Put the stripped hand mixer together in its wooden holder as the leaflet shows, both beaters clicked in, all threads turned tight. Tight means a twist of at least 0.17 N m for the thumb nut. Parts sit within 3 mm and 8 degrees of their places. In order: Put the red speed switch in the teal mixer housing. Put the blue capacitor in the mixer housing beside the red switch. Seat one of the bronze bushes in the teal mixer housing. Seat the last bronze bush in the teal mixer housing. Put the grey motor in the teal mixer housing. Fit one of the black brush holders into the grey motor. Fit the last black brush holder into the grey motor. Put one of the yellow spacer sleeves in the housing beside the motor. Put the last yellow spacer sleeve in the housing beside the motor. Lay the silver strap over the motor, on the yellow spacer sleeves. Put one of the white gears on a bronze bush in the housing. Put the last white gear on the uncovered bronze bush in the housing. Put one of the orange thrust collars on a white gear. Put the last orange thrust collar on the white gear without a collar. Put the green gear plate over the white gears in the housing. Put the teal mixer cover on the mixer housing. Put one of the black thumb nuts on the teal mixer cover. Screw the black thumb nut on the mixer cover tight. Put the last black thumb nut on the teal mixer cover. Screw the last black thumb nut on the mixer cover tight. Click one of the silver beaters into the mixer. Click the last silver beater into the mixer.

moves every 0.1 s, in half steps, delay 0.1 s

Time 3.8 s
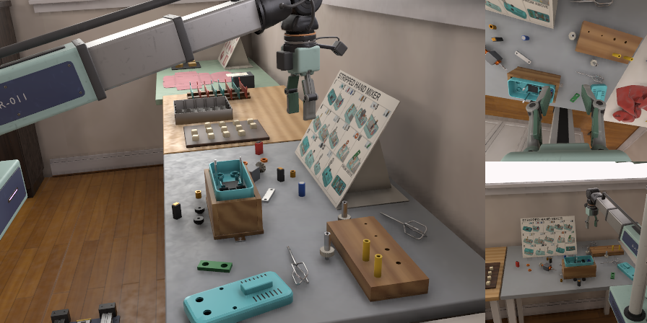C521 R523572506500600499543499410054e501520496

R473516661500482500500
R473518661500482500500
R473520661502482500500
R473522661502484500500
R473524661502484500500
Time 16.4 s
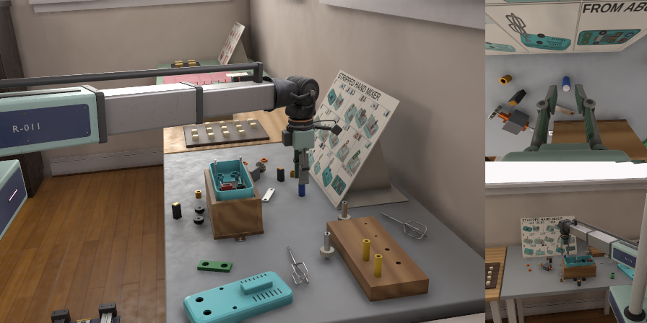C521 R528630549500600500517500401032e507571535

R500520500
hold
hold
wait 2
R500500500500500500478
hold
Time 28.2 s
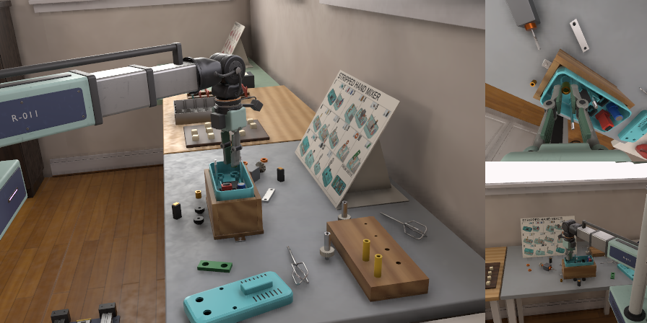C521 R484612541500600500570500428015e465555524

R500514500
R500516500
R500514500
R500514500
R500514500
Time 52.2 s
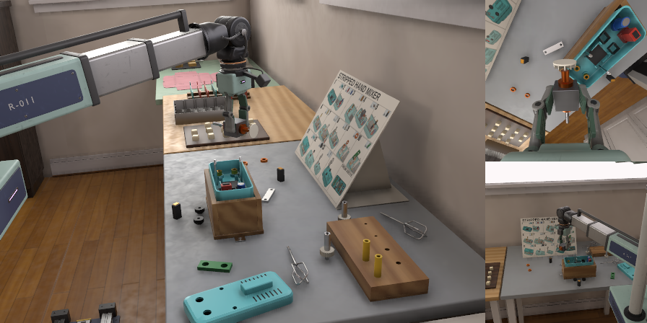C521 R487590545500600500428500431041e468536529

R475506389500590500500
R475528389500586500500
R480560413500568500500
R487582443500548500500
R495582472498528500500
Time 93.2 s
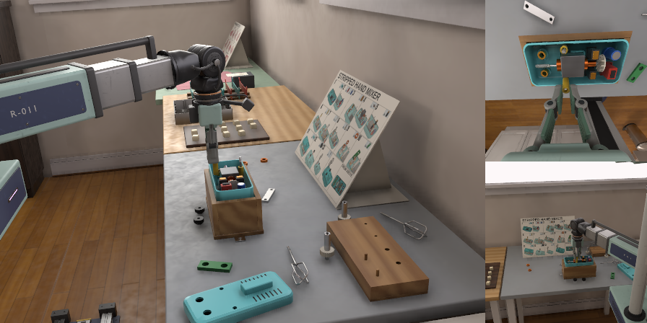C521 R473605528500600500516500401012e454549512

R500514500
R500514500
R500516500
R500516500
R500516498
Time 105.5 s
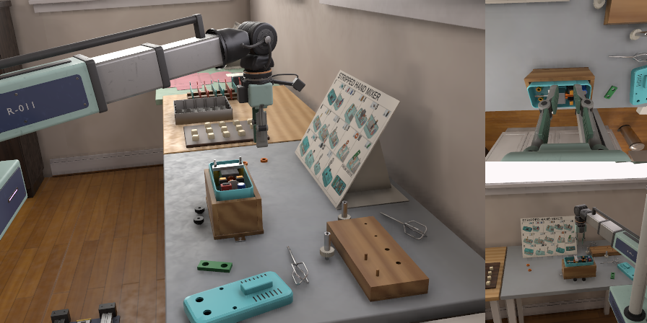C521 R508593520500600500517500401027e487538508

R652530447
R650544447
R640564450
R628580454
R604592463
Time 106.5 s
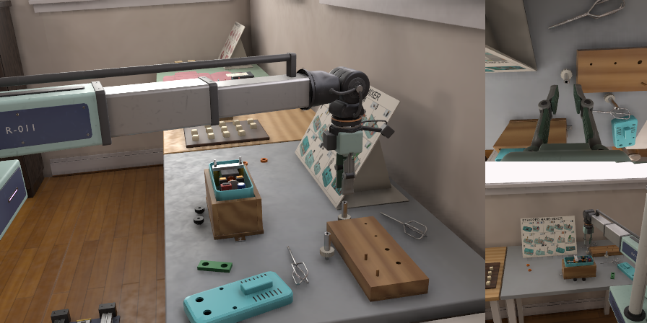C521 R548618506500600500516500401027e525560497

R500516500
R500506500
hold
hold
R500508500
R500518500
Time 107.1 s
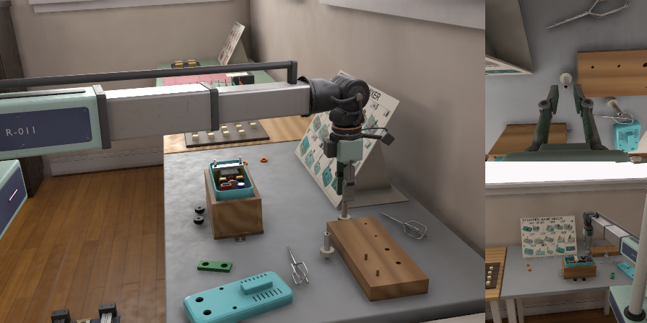C521 R548621506500600500516500401027e525563497

R500532500
R500540500
R500536500
R500528500
hold
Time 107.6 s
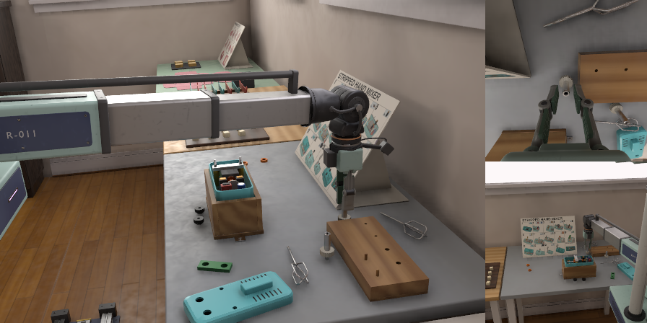C521 R548628505500600500516500401027e525569497

hold
hold
hold
R500500500500500500481
hold
hold
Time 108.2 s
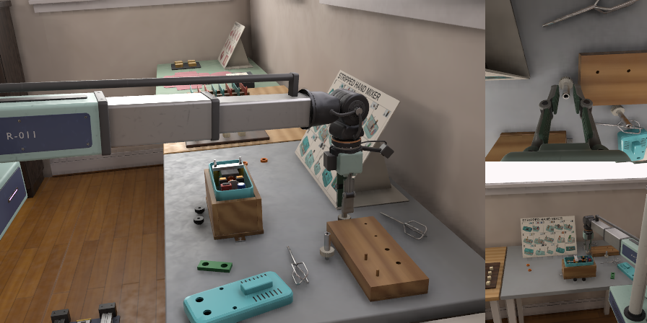C521 R548629506500600500516500401018e525570497

hold
hold
R500500500500500500495
R500494500
R500480502
R492448506
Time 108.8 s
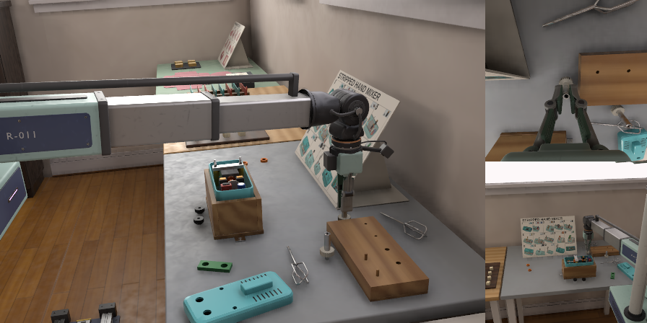C521 R548629505500600500516500401012e525570497

R479408513
R455380524
R430372537
R406384550
R389400561
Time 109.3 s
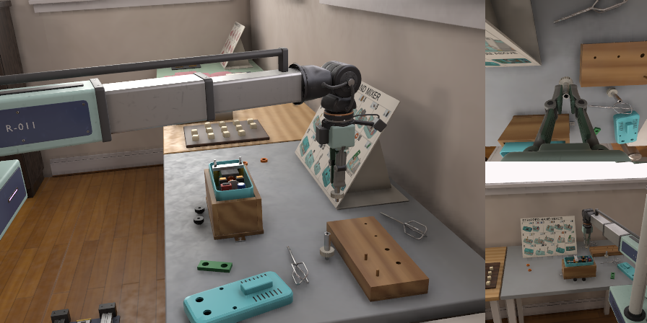C521 R543612509500600500516500401012e520555500

R377418570
R367436574
R361454576
R359468576
R359484576
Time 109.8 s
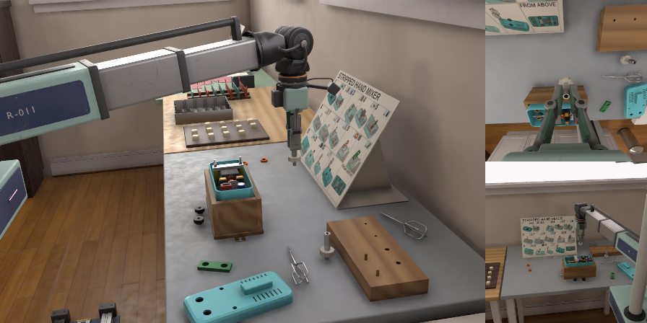C521 R518595523500600499516499401012e497540511

R361500576
R371518572
R387536563502498500500
R416548546
R447552528
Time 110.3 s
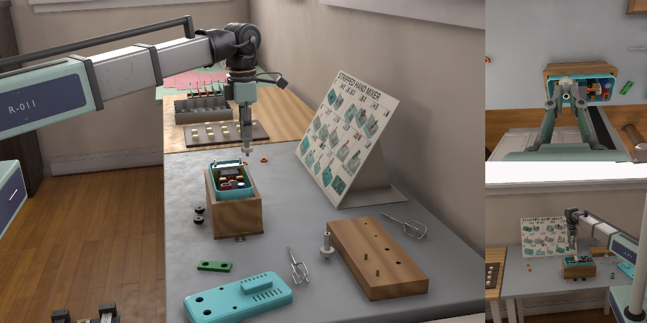C521 R491595538500600499516499401012e472541523

R475544513
R490530506
hold
hold
R500502500
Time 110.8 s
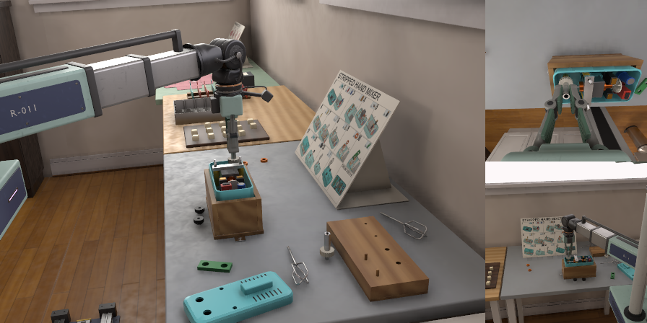C521 R485603542500600500517500401012e466548525

hold
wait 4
R500504500
R500508500
R500512500
R500514500
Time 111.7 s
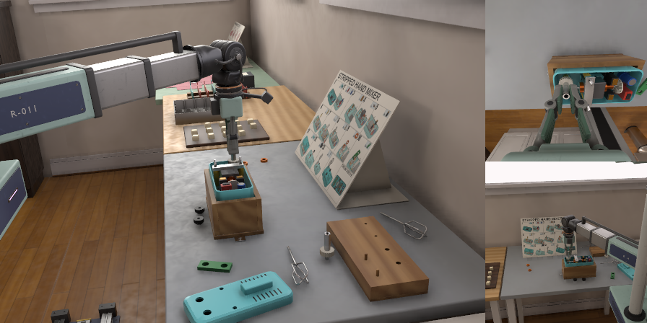C521 R485605542500600500517500401012e466549525

R500514500
R500516500
R500516500
R500516500
hold
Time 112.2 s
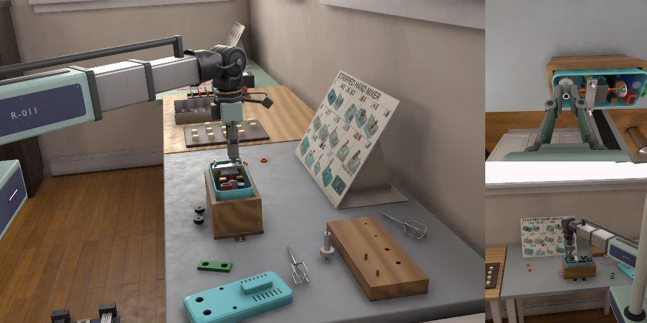C521 R485607542500600500517500401012e466551525

R500506500
hold
hold
R500502500500500502510
R500502500500500502505
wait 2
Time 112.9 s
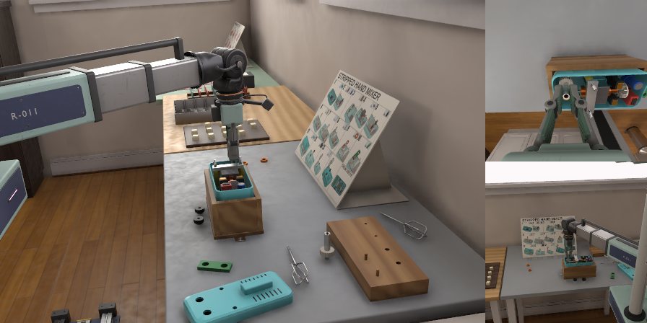C521 R485608542500600500517500401012e466552525

R500494500
R500480500
R502454500
R504416496
R515392481
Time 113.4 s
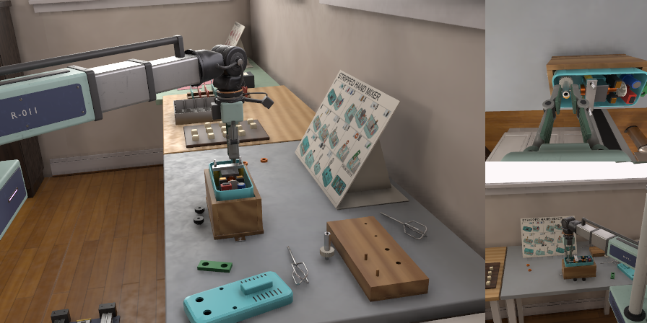C521 R485604542500600500517500401017e466547525

R536394448
R560416413
R579446386
R586472374498500500510
R590490370
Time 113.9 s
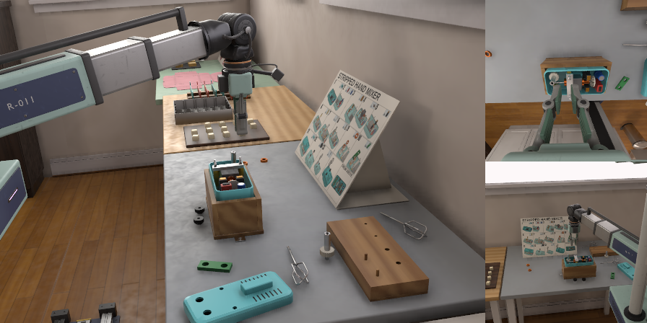C521 R494587528499600501517501401017e476533512

R590504370
R590516370
R588526370
R588536372
R586546374
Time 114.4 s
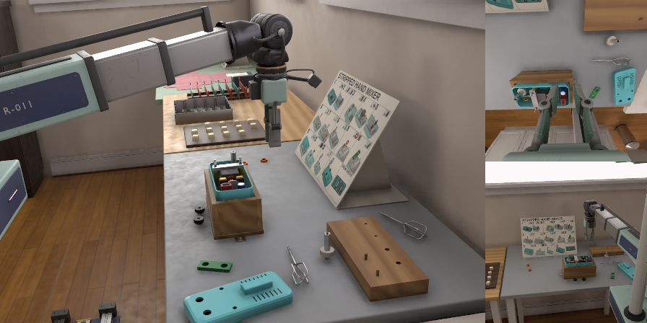C521 R512589502499600500517500401027e492536489

R585560380
R579574386
R571588397
R560598413
R545602434
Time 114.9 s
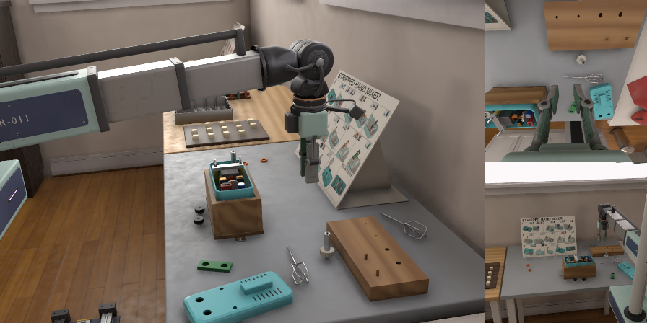C521 R527601480499600500517500401027e503545473

R528596457
R515580475
R508560490
R502536496
R500520500
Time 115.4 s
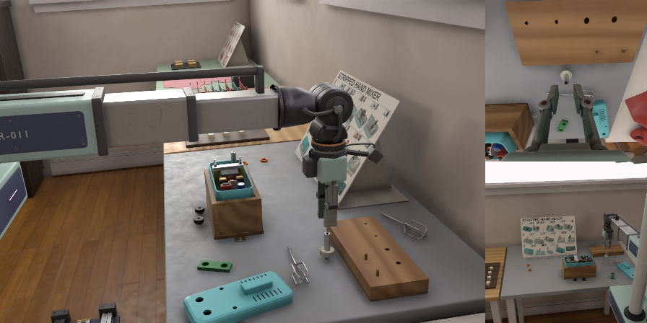C521 R533620471499600500517500401027e509562466

hold
hold
hold
R500510500
R500520500
R500534500
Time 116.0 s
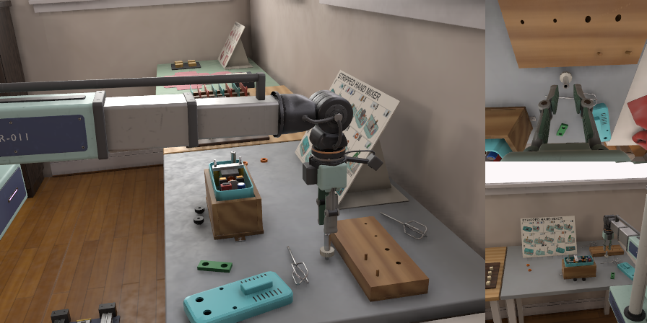C521 R533622471500600500517500401027e509564466

R502540502
R500538500
R500528500
hold
hold
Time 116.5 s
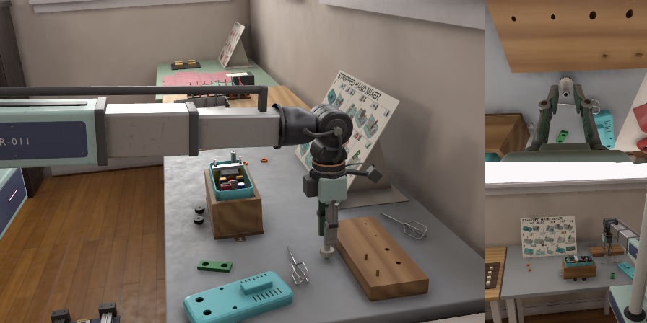C521 R533628471500600500517500401027e509569466

hold
hold
R500500500502500500481
hold
hold
hold
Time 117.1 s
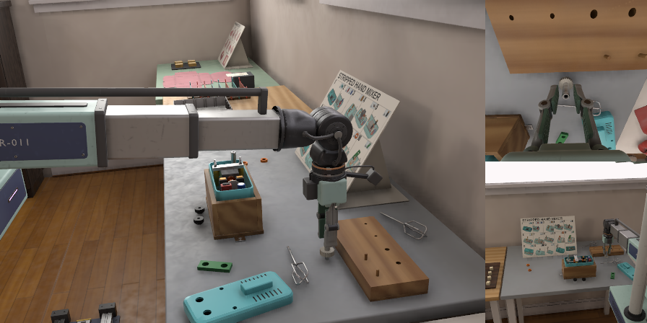C521 R533629471500600500517500401014e509570465

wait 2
R500498502
R500486502500500500495
R498466504
R489430513
R477398525
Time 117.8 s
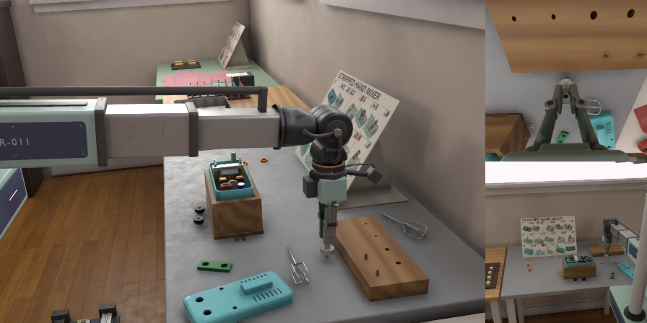C521 R533626471500600500517501401012e509566466

R460382546
R445382565
R430396583
R418410594
R411426602500500500500
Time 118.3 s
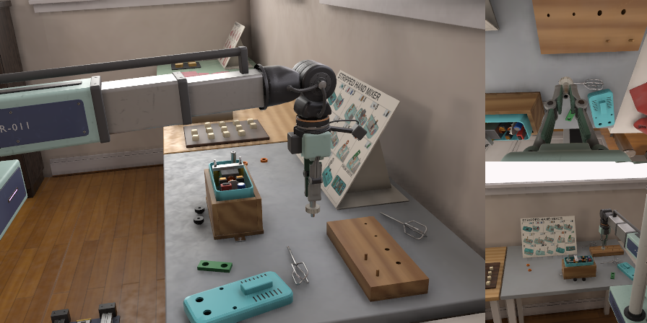C521 R525606480500600500517500401012e501550474

R409438606
R405450610
R403460615
R401470617
R401478617
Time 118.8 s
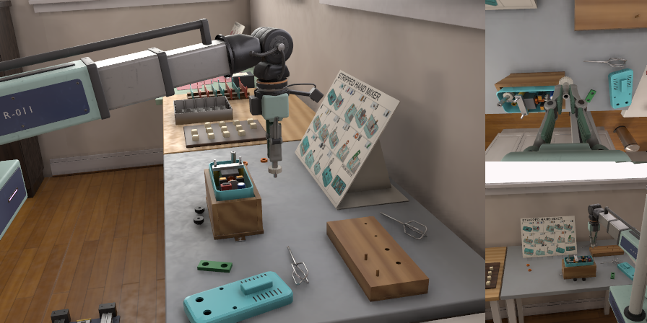C521 R507593502500600500517500401012e484539492

R399488617
R399498617
R401510615
R405522610
R420540594
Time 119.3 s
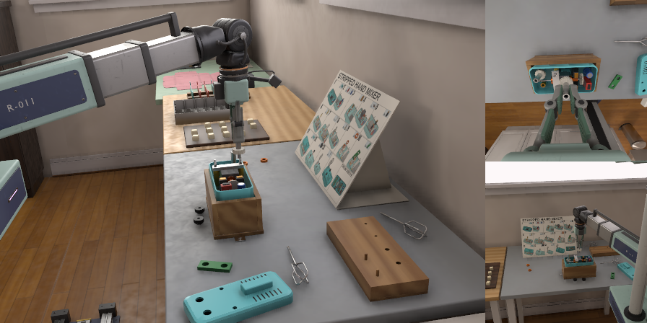C521 R485591528500600500517500401012e463538515

R437554573
R462558544
R481554523
R494538508
R498524502
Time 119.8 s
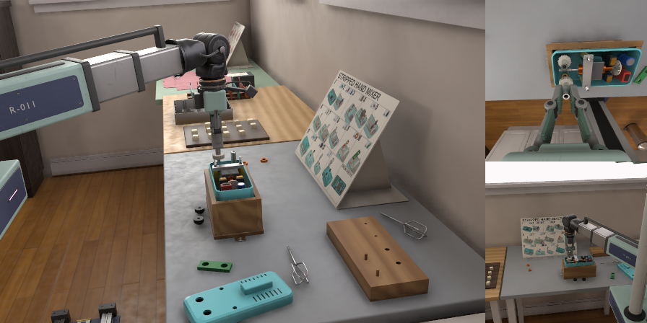C521 R475600540500600500517500401012e457545523

hold
hold
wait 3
R500502498
R500506498
R500510498
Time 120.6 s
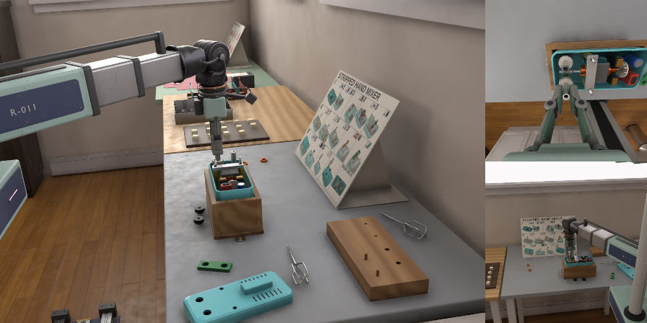C521 R475604540500600500517500401012e457548523

R500514500
R500514500
R500514500
R500514500
R500516500
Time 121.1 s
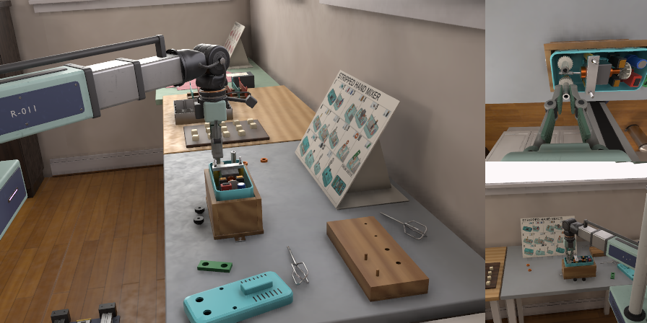C521 R475606540500600500517500401012e456550523

R500516500
hold
hold
hold
R500502500500502500510
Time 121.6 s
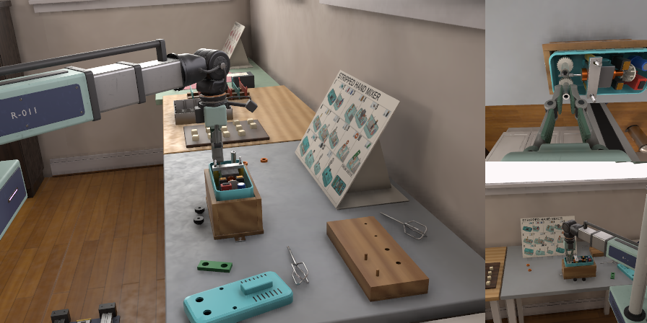C521 R475608540500600500517500401012e456552523

R500502500500502500505
hold
R500502500500500500500
hold
hold
R500496500
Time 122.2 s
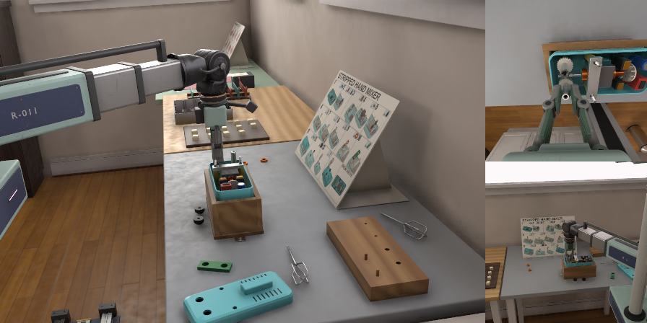C521 R475609540500600500516500401017e456552523

R500484500
R500464502
R500428506500498500500
R503400520500496500500
R511406560500490500500
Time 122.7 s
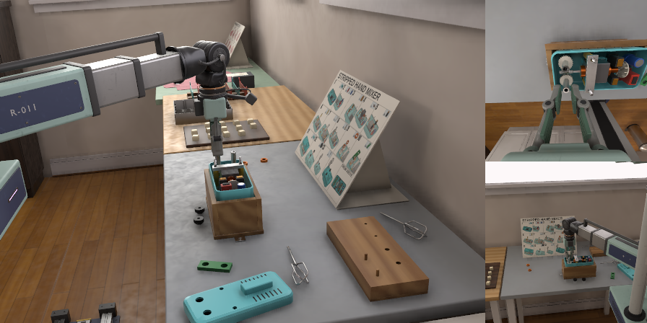C521 R475602541500600500517500401017e457548523

R519434601500484500500
R526474637500476500500
R529502653500472500520
R529522655500468500500
R527538653500466500500
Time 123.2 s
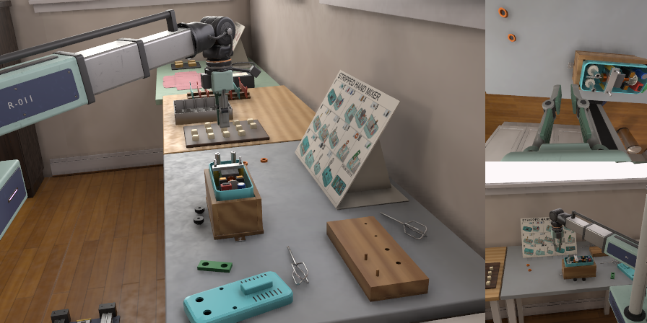C521 R480593566500600500532500405018e463538547

R529552649500464500500
R527564643500462500500
R526578635500462500500
R522592625502464500500
R519608609502468500500
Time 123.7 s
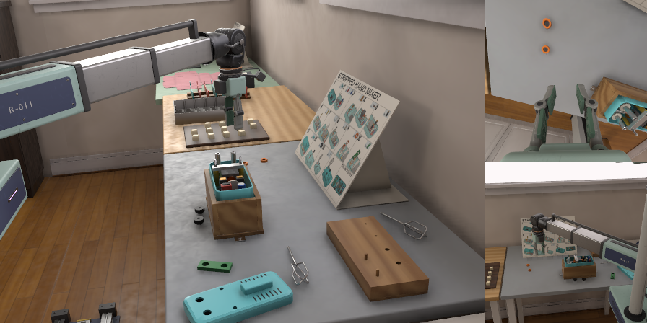C521 R485604592500600499553499415037e469546570

R516618591502470500500
R513618565500476500500
R508612544500480500500
R503592524500486500500
R501568512
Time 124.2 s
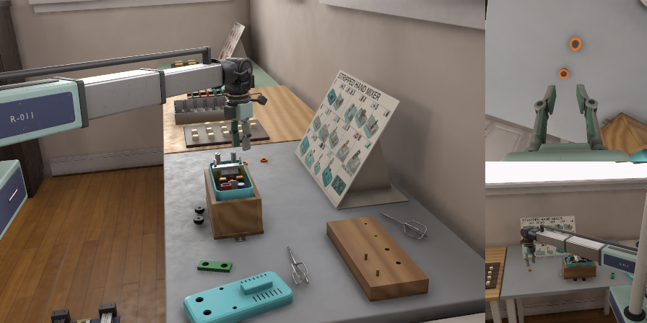C521 R488629608500600500568500427037e473570588

R500542504
R500524500
hold
hold
hold
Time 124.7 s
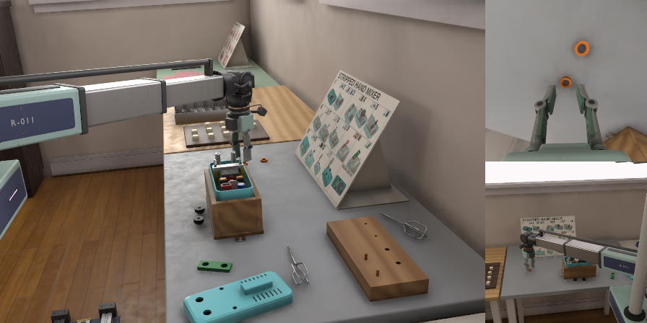C521 R488634608500600500569500428037e473575589

R500500500
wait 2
R502506502500498500500
R502512502
R502522502
R502526502
R502524502
R502518502
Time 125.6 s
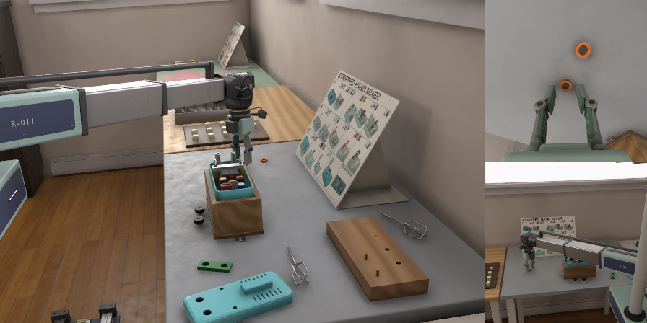C521 R488638609500600500570500429037e474578589

R500512500
hold
hold
R500500500
hold
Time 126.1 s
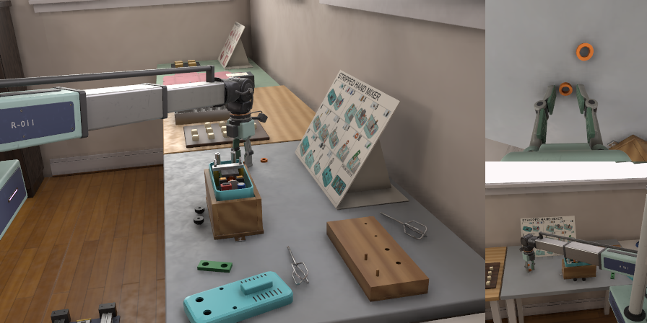C521 R488640609500600500570500429037e474580589

hold
R500500500500500500478
hold
hold
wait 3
R500492500500500500492
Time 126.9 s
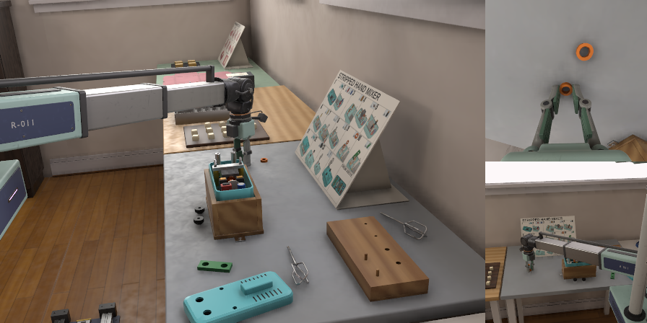C521 R488640609500600500570500429022e474580589

R500478500
R500448492
R497414478
R496388456
R495378430
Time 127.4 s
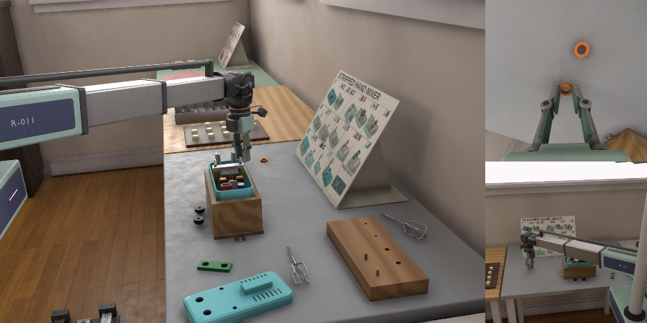C521 R488633608500600500570500429022e474574588

R494386408
R493400390
R492414376
R492426368500500500500
R492438360
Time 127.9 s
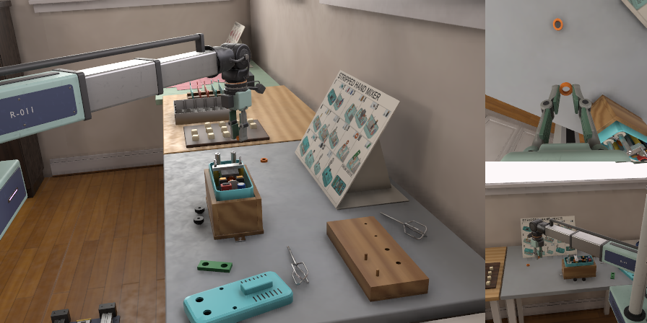C521 R487609587500600500570500429022e471551565

R491448356
R489460354
R489470356
R492480362
R492492374
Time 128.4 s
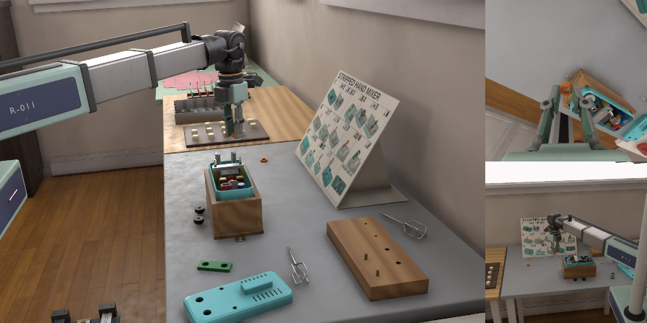C521 R485600558500600501570500429022e467544538

R493504398
R495514428
R498520458
R499518480
R500512494
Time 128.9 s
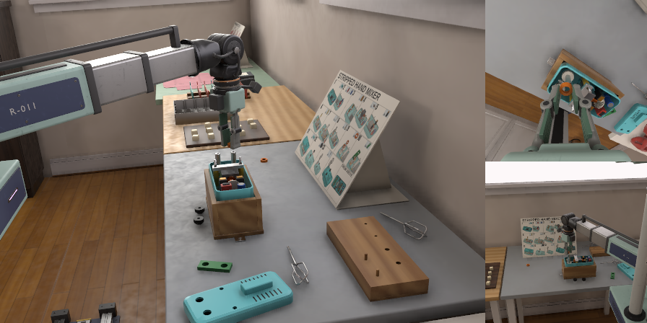C521 R483601541500600500570500429022e465546524

hold
hold
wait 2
R502502502
R502504502
R504508504
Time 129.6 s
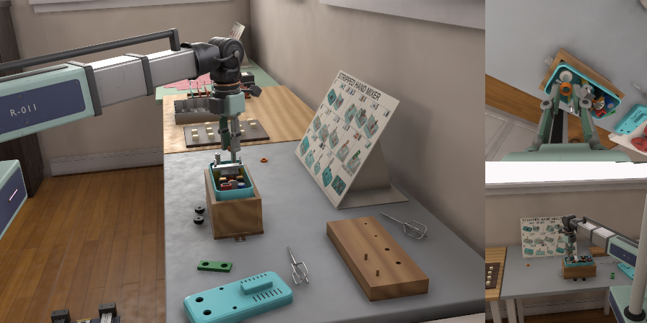C521 R483602541500600500570500429022e465547524

R502512502
R500514502
R500516500
R500516500
R500516500
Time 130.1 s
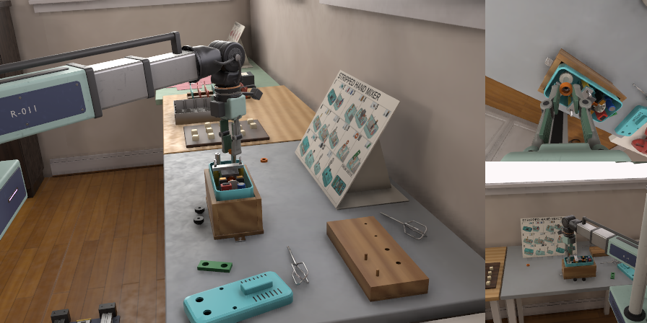C521 R484605541500600500570500429022e465549525

R500516500
R500514500
R500514500
R500514500
R500516500
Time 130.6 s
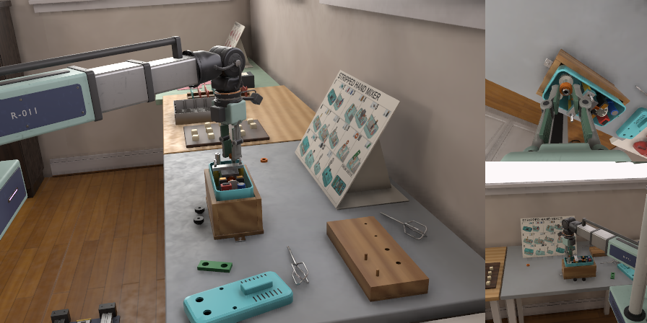C521 R484608541500600500570500429022e465551525

R500516500
R500516500
R500514500
R500516500
R500514500
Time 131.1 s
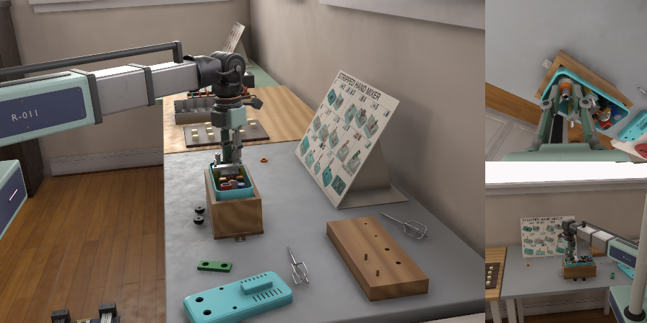C521 R484611541500600500570500429022e465554525

hold
hold
hold
R500500500500500500510
R500500500500500500505
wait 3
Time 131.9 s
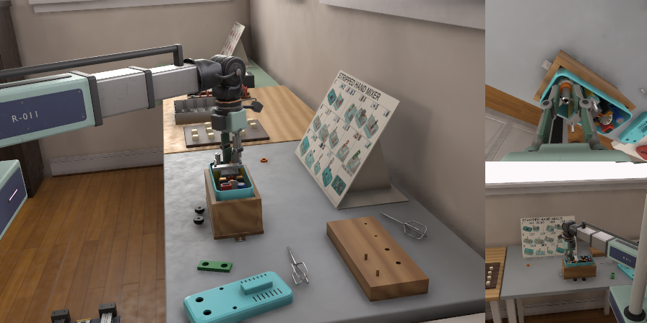C521 R484613541500600500570500429022e465556525

hold
R500502500
R500490500
R500474500
R502434506500502500500
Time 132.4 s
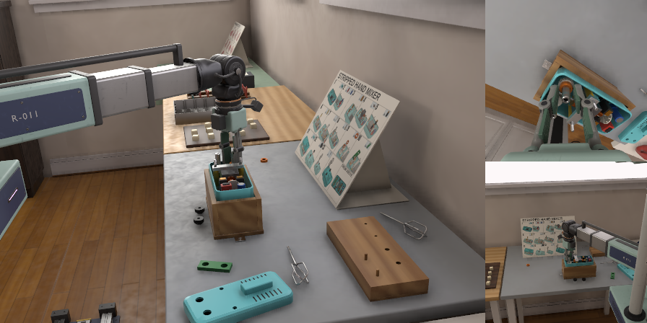C521 R484612541500600500570500429027e465554525

R505398514500506500500
R516396551500516500500
R528422595500530500500
R540462634500544500500
R547490654500556500510
